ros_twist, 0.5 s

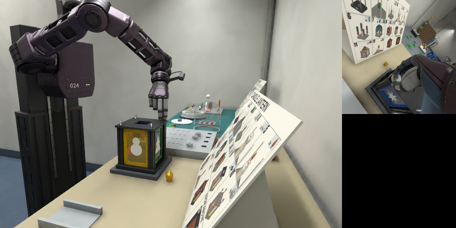R 510 25 136, 1 -1 -100, 51 -86 1, 17, tips 12 24 104, 20 54 105, 5 54 105, -8 36 47, -18 35 43. Base. Camera 900 -563 287, -51 84 -20, 85 52 2

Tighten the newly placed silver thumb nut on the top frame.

twist: {linear: {x: -0.002, y: 0.000, z: -0.001}, angular: {x: 0.00, y: 0.02, z: 1.62}}
gripper: {position: 0.027}
thumb: {thumb_x: -0.003, thumb_y: -0.033, thumb_z: 0.006}
index: {index_x: 0.003, index_y: 0.024, index_z: 0.004}
middle: {middle_x: 0.000, middle_y: 0.022, middle_z: 0.004}
ring: {ring_x: 0.000, ring_y: 0.000, ring_z: 0.000}
little: {little_x: 0.000, little_y: 0.000, little_z: 0.000}
cmd_vel: {linear: {x: 0.000, y: 0.000}, angular: {z: 0.000}}
